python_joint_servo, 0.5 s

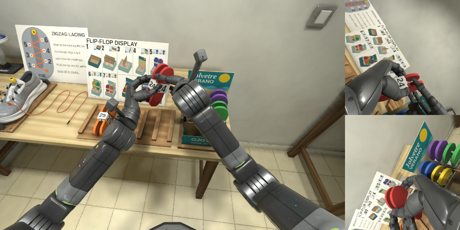R joints 37 4 -39 111 -5 -83 143, 552 22 1123, 69 71 -17, 53 -65 -54, 62, tips 15 8 124, 24 84 125, 6 85 125, -10 40 62, -21 40 56. L joints 19 23 -34 114 -29 -35 147, 538 68 1112, 62 -77 10, -78 -63 0, 33, tips 15 -23 124, 23 -71 125, 6 -71 125, -10 -43 56, -22 -42 51. Torso joints 374. Base. Head 0 48. Camera 72 1 1464, 67 0 -75, 0 -100 0
right.servo_j([0.651, 0.062, -0.677, 1.937, -0.081, -1.453, 2.503])
right.gripper.move(0.062)
right.move_thumb(0.015, 0.008, 0.124)
right.move_index(0.024, 0.084, 0.125)
right.move_middle(0.006, 0.085, 0.125)
right.move_ring(-0.010, 0.040, 0.062)
right.move_little(-0.021, 0.040, 0.056)
left.servo_j([0.327, 0.399, -0.601, 1.994, -0.506, -0.608, 2.559])
left.gripper.move(0.033)
left.move_thumb(0.015, -0.023, 0.124)
left.move_index(0.023, -0.071, 0.125)
left.move_middle(0.006, -0.071, 0.125)
left.move_ring(-0.010, -0.043, 0.056)
left.move_little(-0.022, -0.042, 0.051)
torso.move(0.374)
base.move(0.000, 0.000, 0.000)
head.move(0.000, 0.837)

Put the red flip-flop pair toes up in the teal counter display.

right.servo_j([0.651, 0.062, -0.677, 1.936, -0.081, -1.452, 2.503])
right.gripper.move(0.047)
right.move_thumb(0.016, 0.025, 0.123)
right.move_index(0.023, 0.075, 0.125)
right.move_middle(0.006, 0.077, 0.124)
right.move_ring(-0.010, 0.041, 0.058)
right.move_little(-0.021, 0.040, 0.053)
left.servo_j([0.328, 0.400, -0.602, 1.994, -0.505, -0.606, 2.559])
left.gripper.move(0.040)
left.move_thumb(0.015, -0.019, 0.125)
left.move_index(0.024, -0.075, 0.126)
left.move_middle(0.006, -0.075, 0.125)
